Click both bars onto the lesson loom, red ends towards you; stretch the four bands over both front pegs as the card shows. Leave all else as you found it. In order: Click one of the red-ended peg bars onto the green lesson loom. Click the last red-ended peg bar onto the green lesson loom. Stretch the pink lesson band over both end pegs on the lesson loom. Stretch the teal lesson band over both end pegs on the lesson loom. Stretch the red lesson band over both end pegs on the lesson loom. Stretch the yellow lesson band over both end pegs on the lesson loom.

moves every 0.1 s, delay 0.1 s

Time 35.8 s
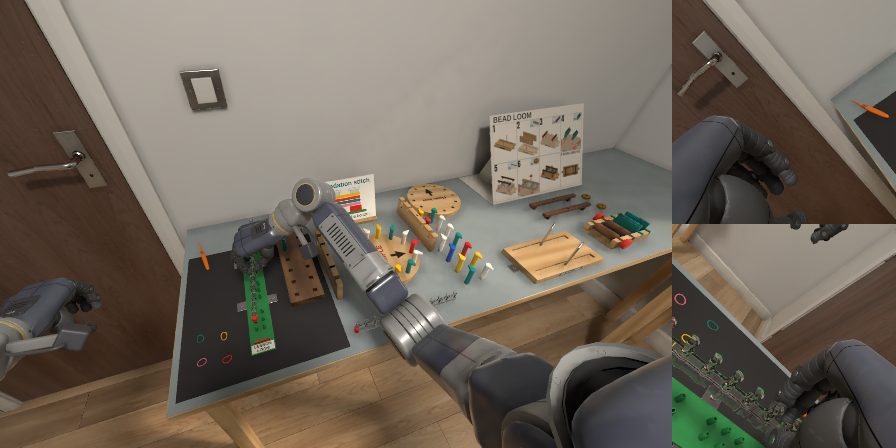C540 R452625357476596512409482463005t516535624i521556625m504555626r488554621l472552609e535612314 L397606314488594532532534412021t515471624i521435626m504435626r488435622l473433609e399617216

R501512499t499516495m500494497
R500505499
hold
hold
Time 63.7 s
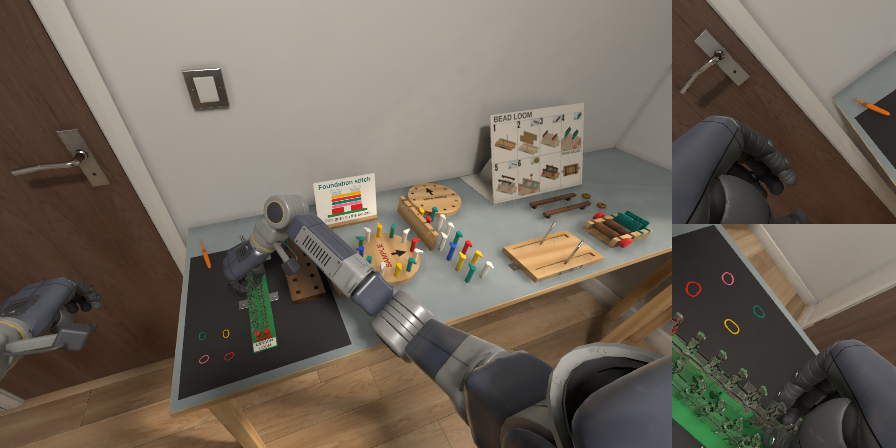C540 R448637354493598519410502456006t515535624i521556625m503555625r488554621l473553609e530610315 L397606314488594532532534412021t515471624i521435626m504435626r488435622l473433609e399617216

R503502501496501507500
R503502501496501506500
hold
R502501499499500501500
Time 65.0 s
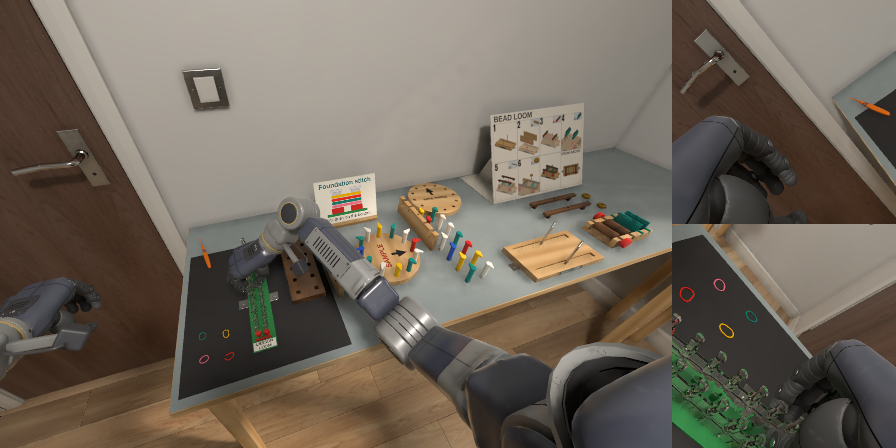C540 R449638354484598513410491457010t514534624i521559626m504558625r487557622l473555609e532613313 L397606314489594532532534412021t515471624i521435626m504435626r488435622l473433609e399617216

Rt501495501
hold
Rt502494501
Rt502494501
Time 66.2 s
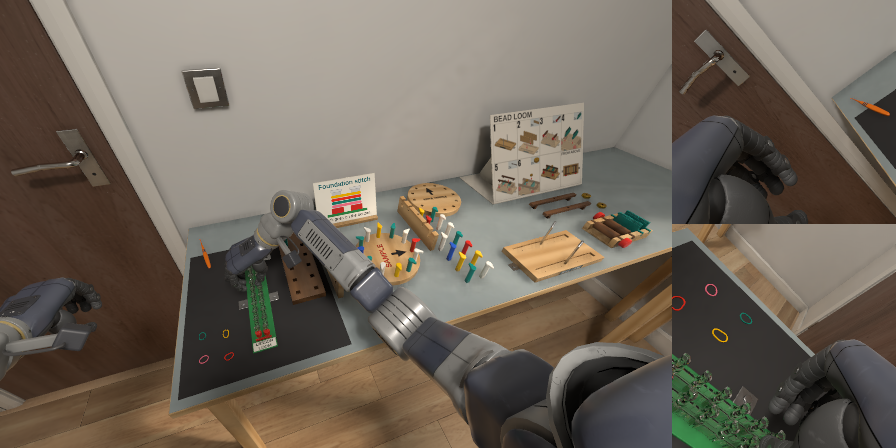C540 R448636354493600506408496462018t516527625i521561626m503560625r487559622l473557609e529608316 L397606314488594532532534412021t515471624i521435626m504435626r488435622l473433609e399617216

R494506498497502497500t499505500m500502500l500507500
R499507499
R501508499500500500500t500505499
R501507498
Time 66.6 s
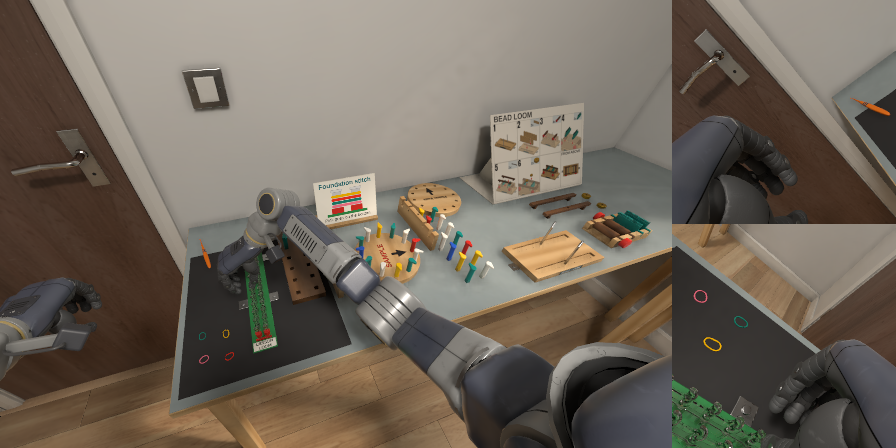C540 R445638354500600500406500466016t514530625i521561626m503561625r487562622l473563610e524604317 L397606314488594532532534412021t515471624i521435626m504435626r488435622l473433609e399617216

R502504495t501503499
R502503495
R502504497
R501506498t504502500e502500501
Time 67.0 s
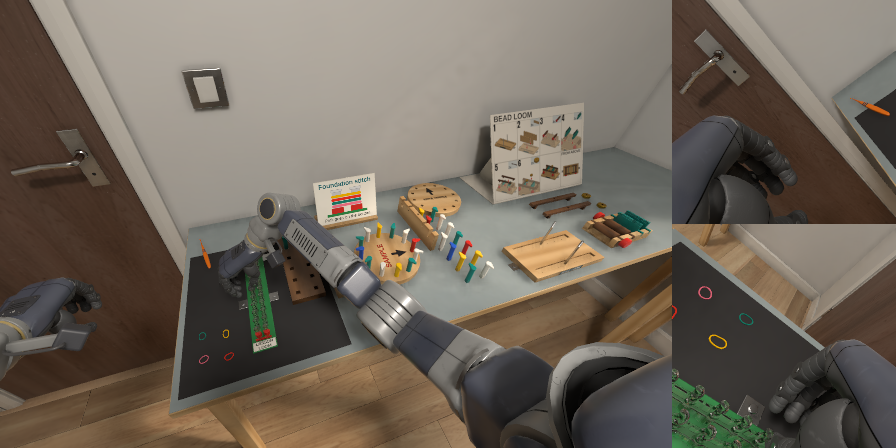C540 R445640353500600500406500466014t512532624i521562626m503561625r487562622l473564610e525606316 L397606314488594532532534412021t515471624i521435626m504435626r488435622l473433609e399617216

R501509498
R501512498t505502500
R501515499t505502500
R500516498t506502500
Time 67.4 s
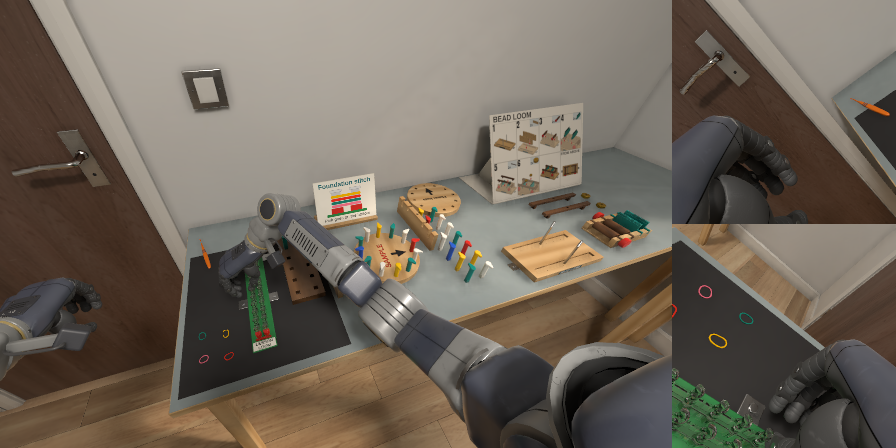C540 R444640354500600501406500466014t513532624i521562626m503561625r487562622l473564610e525605317 L397606315488594532532534412021t515471624i521435626m504435626r488435622l473433609e399618216

Rt505502501
R501516497t505502501
hold
hold
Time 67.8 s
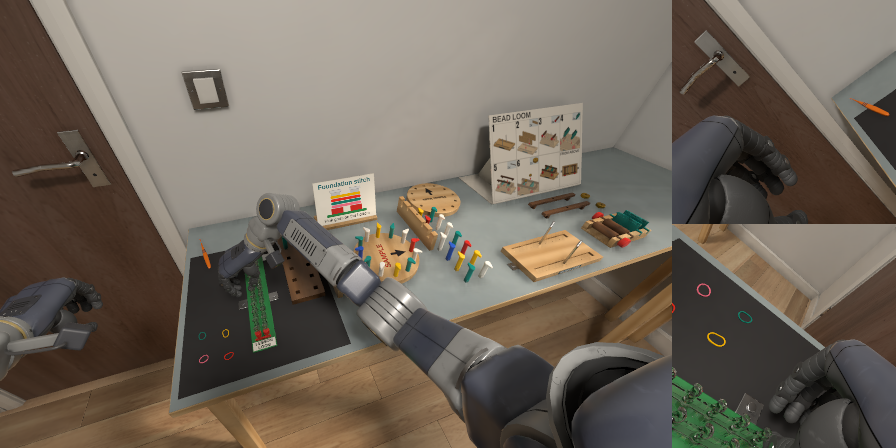C540 R444640354500600501406500466015t514532624i521562626m503561625r487562622l473564610e524605318 L396606315488594532532534412021t515471624i521435626m504435626r488435622l473433609e398618217

Lt500501500i500498500m500501499
Rt505503500 Lt499510502i499488502m500508494r500505497l500501500
Lt499524502i497474502m501519477r501518484l503512495
Lt500534499i495466498m501520461r502526465l507526479
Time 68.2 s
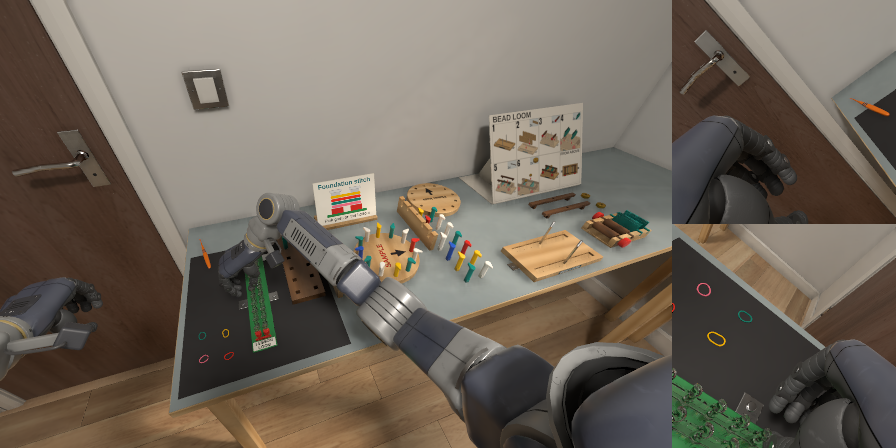C540 R444640354500600501406501466015t514532624i521562626m503561625r487562622l473564610e524605318 L396606315488594532532534412024t515473625i521432626m504437624r488436621l473433609e398618217

Lt501531497i496472496m502511463r503520456l507527461
Rt506503501 Li497484496m501501475r501507466l503513460
Lm500500488r500498483l500502476
Lm500501494r500499494l499498490
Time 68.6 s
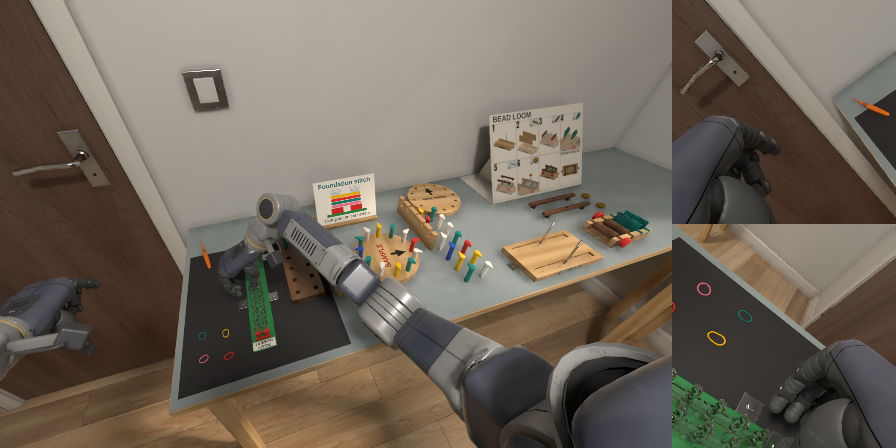C540 R444640354500600501406501466015t514532624i521562626m503561625r487562622l473564610e524605318 L396606315488594532532534412069t515510624i516395624m506456581r490462575l479462572e398617217

Rt506503500 Lm500501497l500500495
R502509496 L505500505500501500500t500492501i500505501r500500496
R502496496 L513500513499503500500
R510482497498502502500 L522500522498505500500t500492501i500505502
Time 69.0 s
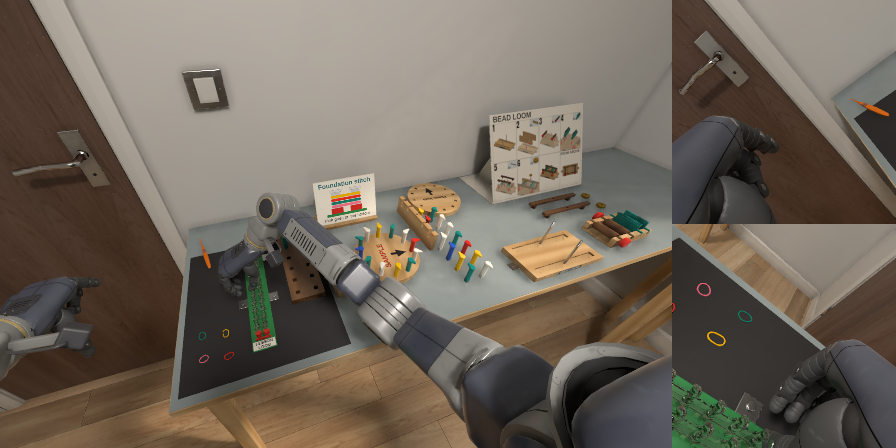C540 R444640354501600501406501466014t514532625i521562626m503561625r487562622l473564610e524604318 L397606316489594532531534411069t515510624i515395624m506457575r490461568l478461560e398617217

R524468499499506504500t507503499 L530499527498506499500t500495500i500508501
R539468500499509505500 L535498530498507499500t500495500e490487536
R549476503499510505500t499499499 L537498532498507500500t500496500i500505500e492486539
R551483505498511505500t495498500 L536500534498507500500t500495499i500503500e495486539
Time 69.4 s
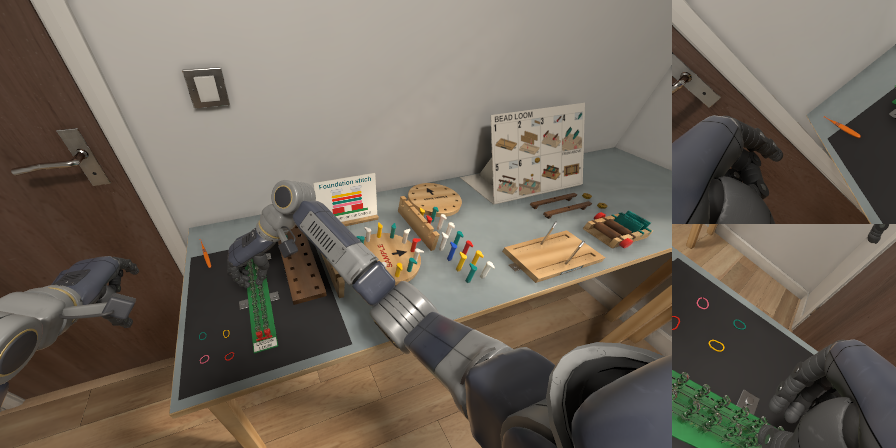C540 R454630354496600500404497473012t520535624i521562626m503562625r487562622l473564610e532608317 L409606327493595530524531408054t515501624i515406626m506457575r490460566l479461560e394613230

R551485506498511506500t495498500 L535501534498508500500t500495496i500504499
R551485505499511506500 L533500532499508500500t500495494
R551485504500511505500t499499500 L531499529499507499500t500496493i500504495
R551485503500511505500 L527500525499505499500t500497494i500505492
